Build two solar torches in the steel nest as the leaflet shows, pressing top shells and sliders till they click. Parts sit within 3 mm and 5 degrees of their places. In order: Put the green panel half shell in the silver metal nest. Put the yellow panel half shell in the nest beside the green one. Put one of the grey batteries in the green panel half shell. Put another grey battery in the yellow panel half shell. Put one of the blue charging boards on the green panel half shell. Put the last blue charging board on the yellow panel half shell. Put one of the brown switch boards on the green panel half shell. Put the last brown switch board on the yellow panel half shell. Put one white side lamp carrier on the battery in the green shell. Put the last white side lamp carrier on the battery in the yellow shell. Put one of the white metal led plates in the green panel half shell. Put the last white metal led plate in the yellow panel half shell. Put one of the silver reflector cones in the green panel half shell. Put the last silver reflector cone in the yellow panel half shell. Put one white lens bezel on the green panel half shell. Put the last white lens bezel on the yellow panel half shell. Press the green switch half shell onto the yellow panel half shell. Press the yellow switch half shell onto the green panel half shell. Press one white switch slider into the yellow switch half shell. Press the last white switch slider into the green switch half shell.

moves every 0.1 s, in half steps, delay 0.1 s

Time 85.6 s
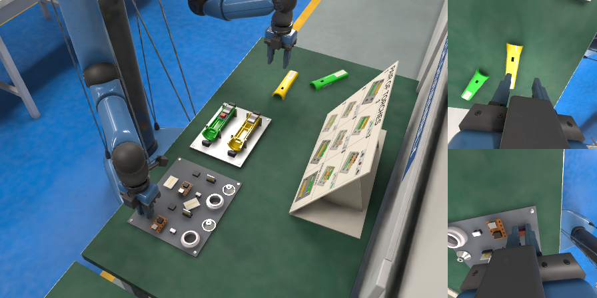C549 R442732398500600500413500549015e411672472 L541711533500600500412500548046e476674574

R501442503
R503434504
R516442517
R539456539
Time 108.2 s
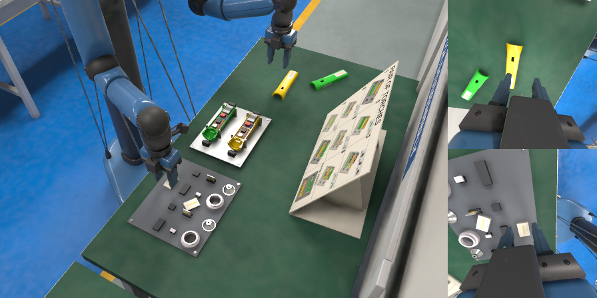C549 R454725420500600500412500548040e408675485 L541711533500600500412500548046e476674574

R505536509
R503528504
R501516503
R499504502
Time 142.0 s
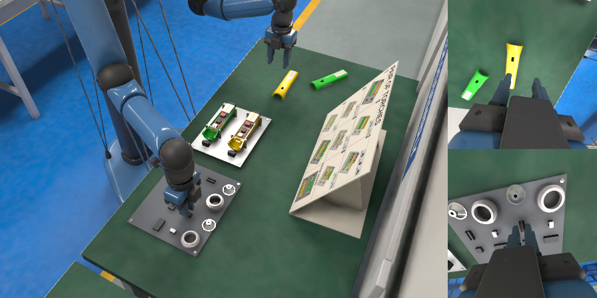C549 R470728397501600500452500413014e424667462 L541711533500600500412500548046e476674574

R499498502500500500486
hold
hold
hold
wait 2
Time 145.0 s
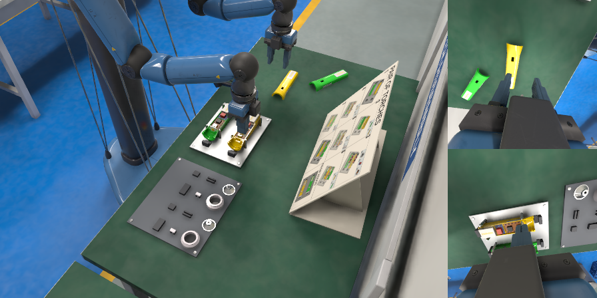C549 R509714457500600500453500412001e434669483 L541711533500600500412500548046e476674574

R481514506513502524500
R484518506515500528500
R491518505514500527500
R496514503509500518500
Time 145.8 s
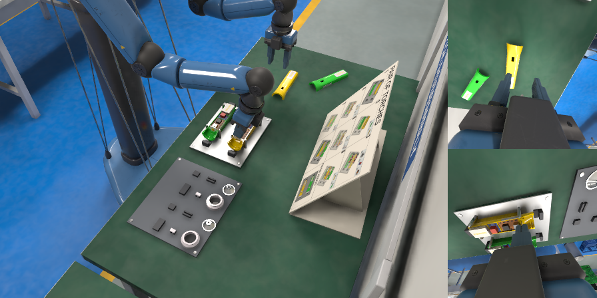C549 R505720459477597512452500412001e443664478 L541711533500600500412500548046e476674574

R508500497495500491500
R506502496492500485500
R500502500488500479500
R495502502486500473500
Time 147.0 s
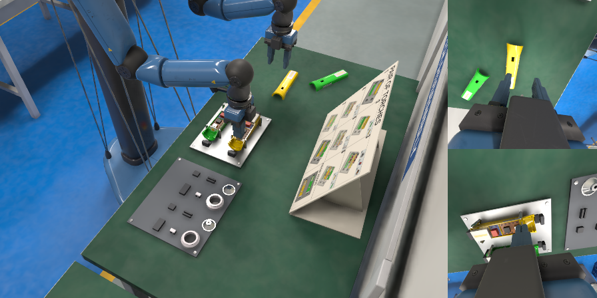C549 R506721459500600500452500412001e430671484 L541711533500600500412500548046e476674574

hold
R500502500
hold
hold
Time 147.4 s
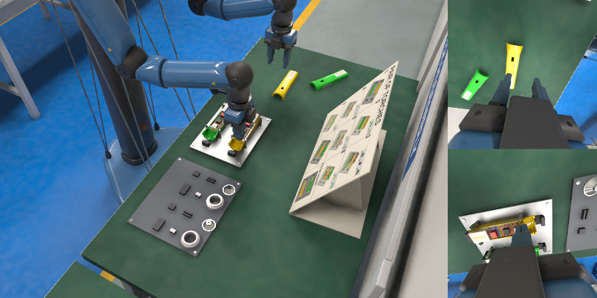C549 R506722459500600500452500412001e430671484 L541711533500600500412500548046e476674574

R497500501500500500525
hold
hold
hold
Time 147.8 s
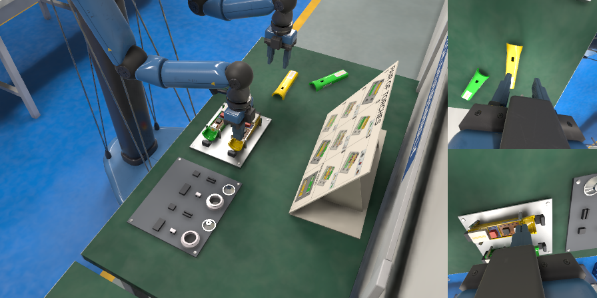C549 R506722459500600500452500412009e430671484 L541711533500600500412500548046e476674574

hold
hold
R501494498
R501474494500506500500
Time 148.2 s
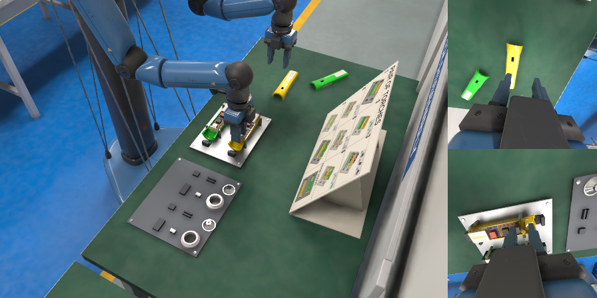C549 R506722459500600500452500412026e430671484 L541711533500600500412500548046e476674574

R498456486500514500500
R493462468500532500500
R489478450500548500500
R487492440500554500500
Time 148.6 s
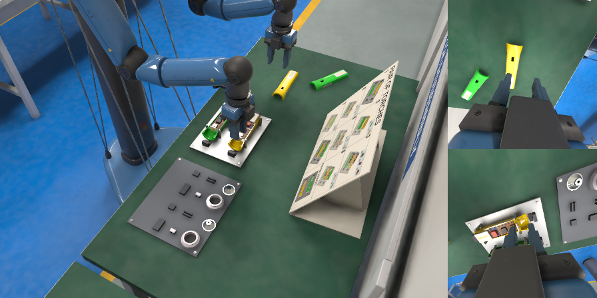C549 R505715453500600500437500422026e431670482 L541711533500600500412500548046e476674574

R488502438500556500500
R491506437500558500500
R490506439500558500500
R487504440500558500500
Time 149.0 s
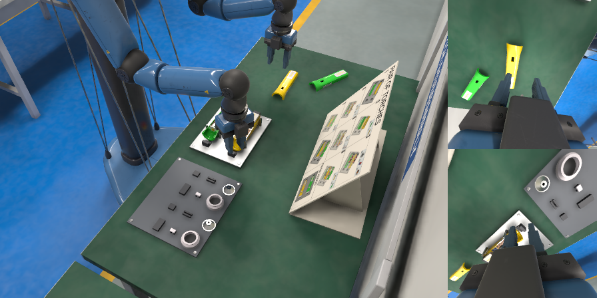C549 R502716438500600500408500462026e433669476 L541711533500600500412500548046e476674574

R488504438500556500500
R488504438500556500500
R487506440500558500500
R489508441498556499500
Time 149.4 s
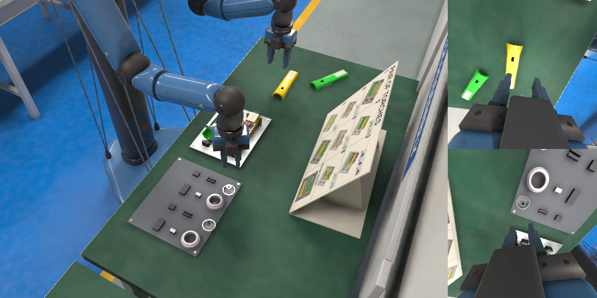C549 R499716426500600501400500499026e434667472 L541711533500600500412500548046e476674574

R491516446497550501500
R493526461499536502500
R496534480500520500500
R499522493
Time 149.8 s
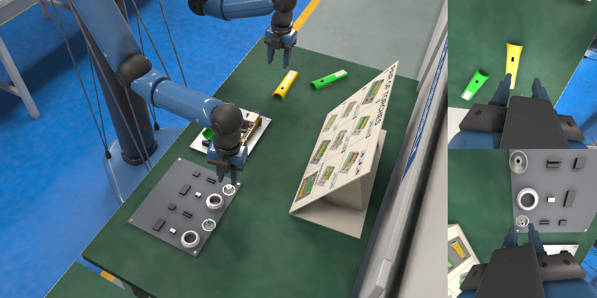C549 R497722415500600500406500533026e436665466 L541711533500600500412500548046e476674574

hold
hold
hold
hold
R500500500500512500500
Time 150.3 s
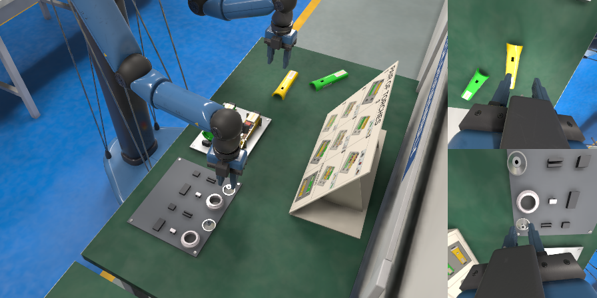C549 R497723415500600500406500533026e436665466 L541711533500600500412500548046e476674574

R497500501500526500500
R497500501500534500500
R497500501500538500500
R497498501500532500500
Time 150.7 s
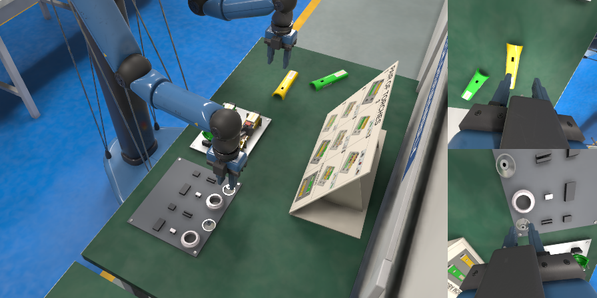C549 R497723415500600500414500552026e435665466 L541711533500600500412500548046e476674574

R497498501500522500500
R499500502500512500500
hold
R500500500
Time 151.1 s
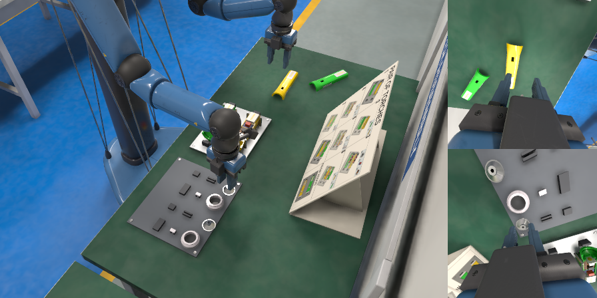C549 R497723416500600500423500564026e435665466 L541711533500600500412500548046e476674574

hold
R500500500500502500500
R503506504500510500500
R505514507500520500500
R505520507500522500500
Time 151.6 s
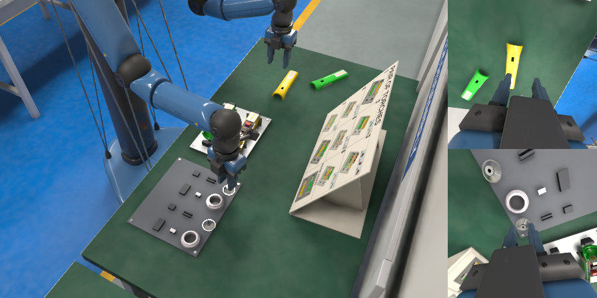C549 R497724416500600500427500568026e435665466 L541711533500600500412500548046e476674574

R505522504500520500500
R503522504500512500500
R502518501
R500510500
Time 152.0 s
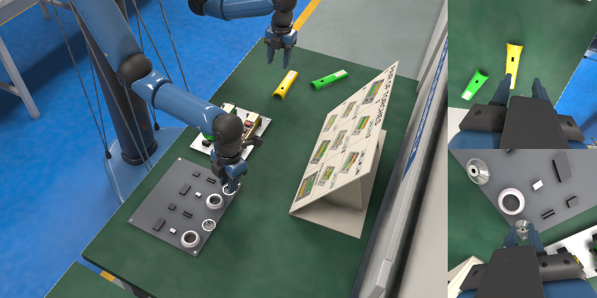C549 R498730417500600500435500576026e436665467 L541711533500600500412500548046e476674574

hold
hold
R498500499500500500483 L500500500500500500503
hold
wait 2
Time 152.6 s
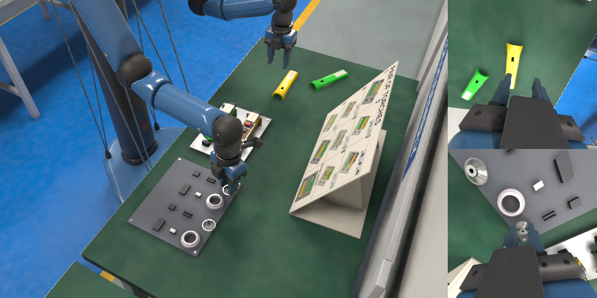C549 R498730417500600500435500576014e436665466 L541711533500600500412500548046e476674574

hold
hold
R501494503501500498496 L497498496500496500500
R501474503502502496500 L493496474496484500500
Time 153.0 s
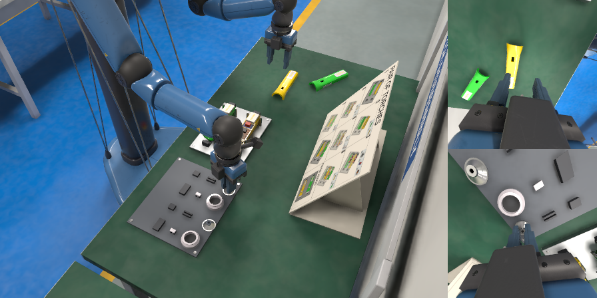C549 R498730417500600500435500576012e436665467 L541711533500600500412500547049e476674574

R501456503504504493500 L487494449489468499500
R505454509512512479500 L482490429484454501500
R508460515519520465500 L478488413481446502500
R509468513524524456500 L476488408482444505500
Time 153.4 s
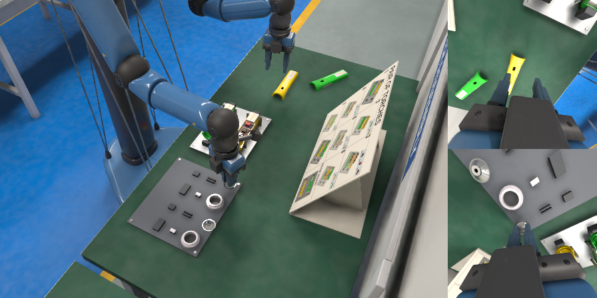C549 R499722419512599506441502581012e430667468 L538709520501600491402503521049e476674571

R511474514526524455500 L476488408480442508500
R513478515526526455500 L477488411480442510500
R513478515525526454500 L478490413480444514500
R511478514525526454500 L478488413480444517500
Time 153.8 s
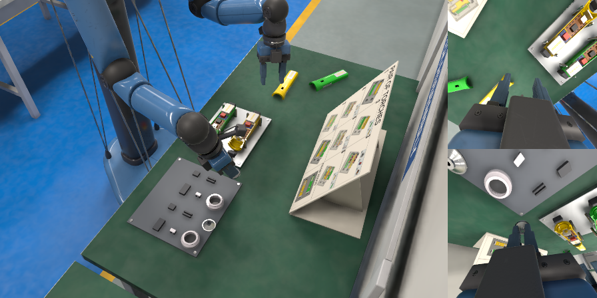C549 R502716422547586518459503591012e420671472 L532707500501597478403496478049e478673567

R509480513525526454500 L478486413481444520500
R507480512526524452500 L476488413482446523500
R508478511525524454500 L477488415483446525500
R509478509526524457500 L476488417484448528500
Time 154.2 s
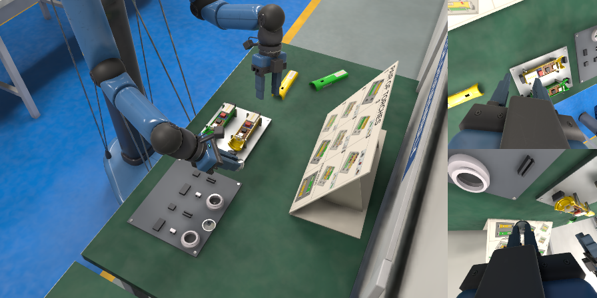C549 R504711424577560520477497597012e412674479 L527705480498593465422476442049e480671560

R507478508525524459500 L478488418483448530500
R502482505519520467500 L480488419484448532500
R500486504512514475500 L477488420486450533500
R501494503507506486500 L477488420487452536500
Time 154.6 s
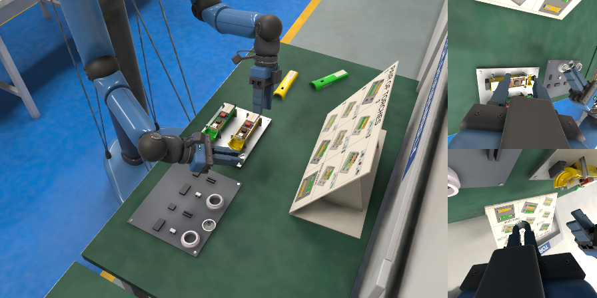C549 R505707426592535514490486599012e408675484 L523703464494589454453457423049e481669555

L479488421490454539500
L480488423491454540500
L480490423492456539500
L476500426492462534500
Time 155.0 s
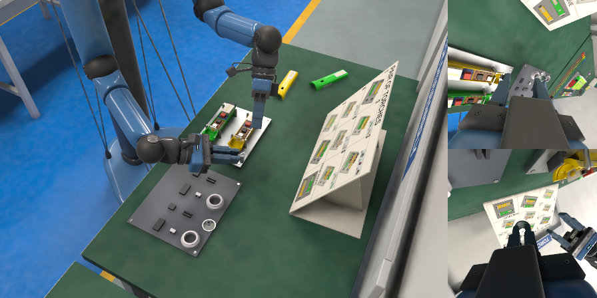C549 R505706426595529512492484598012e407675485 L517700446487582444498443418049e484665547

R499498502 L476510435494472526500
L478522449497484514500
L481530462499494506500
L484530470
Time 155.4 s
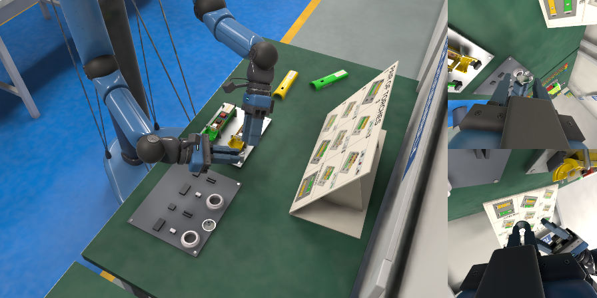C549 R505706426595529513492484598012e407675485 L511703431484577438528443422049e485660538

L487526476498500499500
L491516487
hold
hold
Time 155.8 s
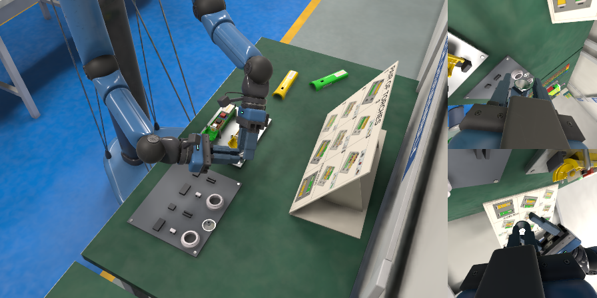C549 R505706426595529513492484598012e407675485 L509708426484576438528443423049e484659535

hold
L502500501500500500481
hold
hold
hold
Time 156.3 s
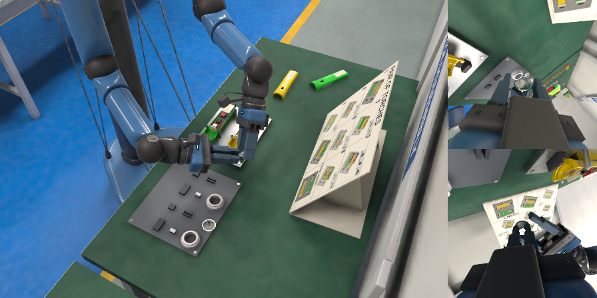C549 R505706426595529513492484598012e407675485 L509708427484576438528443423040e484659535

hold
hold
L499500502500500500494
hold
hold
R501498498500502500514
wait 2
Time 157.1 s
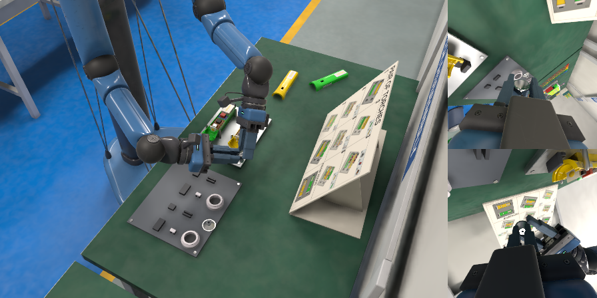C549 R505706426595529513492484598012e407675485 L509708426484576437528442423034e484659535

hold
hold
hold
R487496498
R467492495498498504500
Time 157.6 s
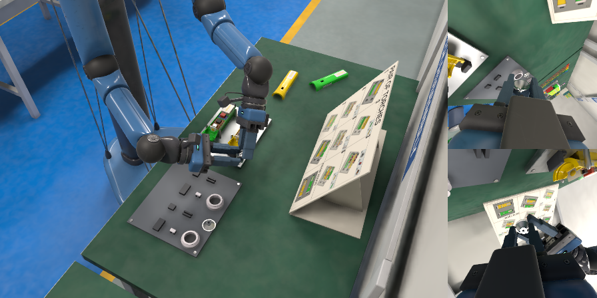C549 R505706426595529512492484598026e407675485 L509708427484576437528443423034e484659536

R457494483495496515500 L496500505502508496500
R463506466490490531500 L487500514503524490500
R473516451485486544500 L479502521503538486500
R478522445482486551500 L474504525503550481500
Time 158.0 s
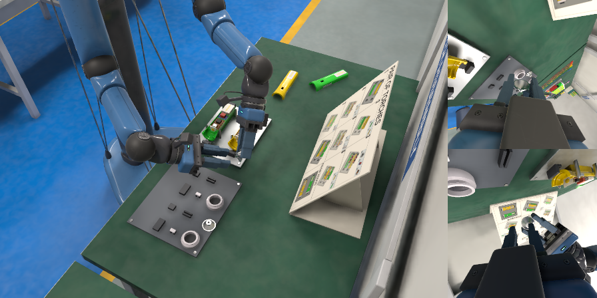C549 R497706422590541514490487599026e407675484 L508708428482578440519442420034e484659535

R480524446482486551500 L473506529504556478500
R479522447483486552500 L472504531504556478500
R479518447482486551500 L471504532504556478500
R478518445482486551500 L472504535504558478500
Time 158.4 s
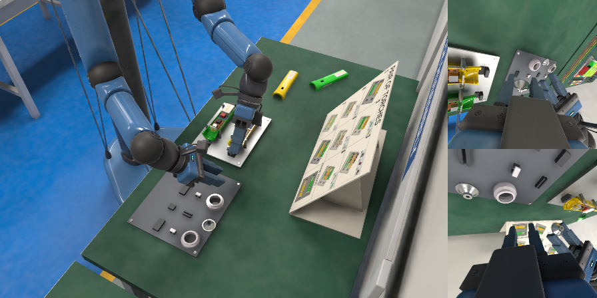C549 R492712408562577515482496598026e417671467 L501709435472583453472446421034e484659535

R476518444482486551500 L473504533506558478500
R476516444482486551500 L473504532506556478500
R476518444482486551500 L473504532504556478500
R477522447483486549500 L475506532504558478500
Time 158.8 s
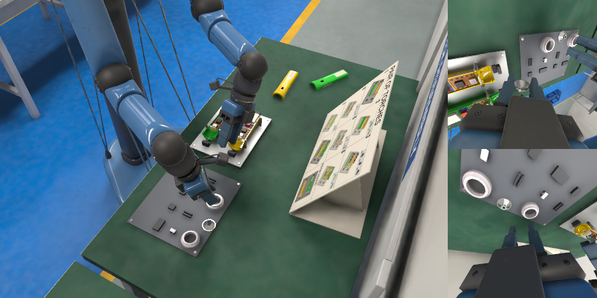C549 R486716396526596508472500596026e428663456 L495710442469590469432457441034e482659534

R483526458485490539500 L475506532504558478500
R488534474490494524500 L477504533504556478500
R492530489495496511500 L475504532504556478500
L476502531504556478500
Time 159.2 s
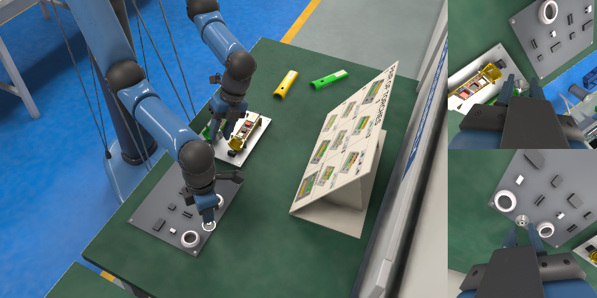C549 R483722388502600501466500594026e434659451 L491711449474595483409470472034e479660534

R500500500 L478502531506556478500
L478504531506556478500
L479504530504556478500
L480504528503556479500
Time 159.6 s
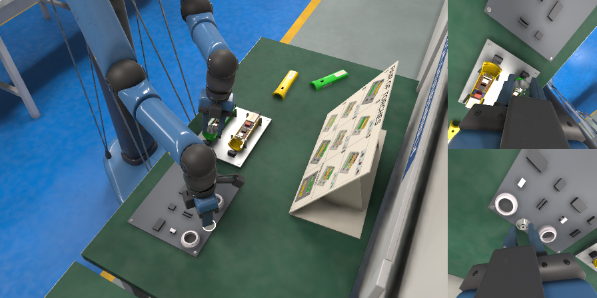C549 R483723388500600500465500594026e434659451 L486712456486599495402487513034e474661536

L484510523503546484500
L489522517502530487500
L494522508502516492500
R500500500 L496512503
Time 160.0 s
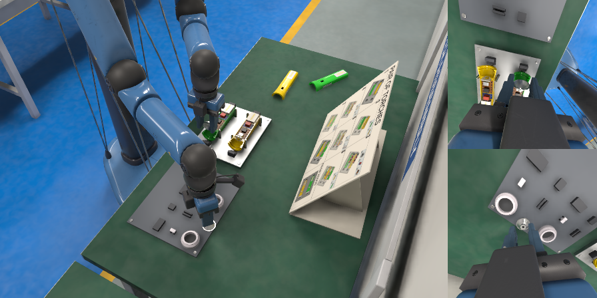C549 R483723388501600500465500594026e434659451 L482716461500600500411500547034e469664540

L500502500500502500500
hold
hold
R507516504 L504506506
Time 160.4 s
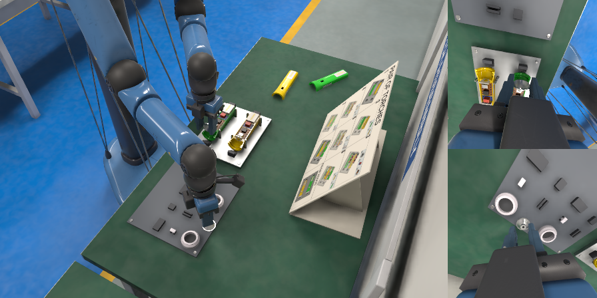C549 R483723388501600500465500594026e434659451 L482717461500600500412500548034e469664540

R513530506 L505514512
R509530504 L506516510
R504524502 L505514507
R500514500 L502514505
